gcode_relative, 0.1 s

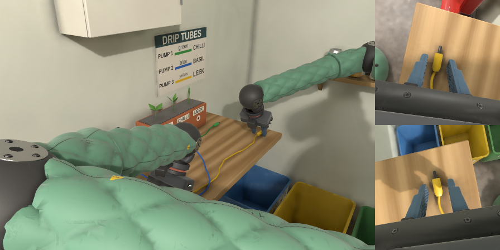R 687 -367 17, 3 -51 -86, -100 -6 0, 34. L 652 233 17, -3 50 -86, 100 6 0, 34. Base. Camera 236 611 541, 58 -69 -43, -76 -65 0

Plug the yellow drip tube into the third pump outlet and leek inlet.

T1 G91 G1 X0.0 Y0.0 Z0.0 A0.0 B0.0 C0.0 S0.2
T2 G91 G1 X0.0 Y0.0 Z0.0 A0.0 B0.0 C0.0 S0.3
